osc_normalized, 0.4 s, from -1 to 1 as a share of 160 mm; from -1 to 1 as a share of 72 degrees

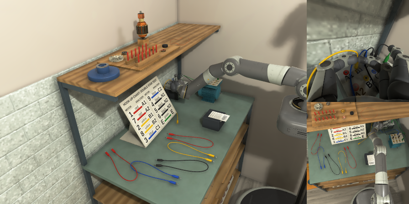R 947 -304 120, 74 -66 -13, -65 -75 8, 0, tips 0 -12 159, 30 94 176, 0 8 161, -30 95 176. Base. Camera 160 1200 910, 47 -73 -49, -86 -51 -6

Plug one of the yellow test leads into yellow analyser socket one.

[0.012, -0.002, 0.049, 0.000, 0.000, 0.000, 0.95, 0.000, -0.142, 0.068, 0.000, 0.146, -0.082, 0.000, 0.208, 0.113, 0.000, 0.143, -0.083, 0.000, 0.000, 0.000]
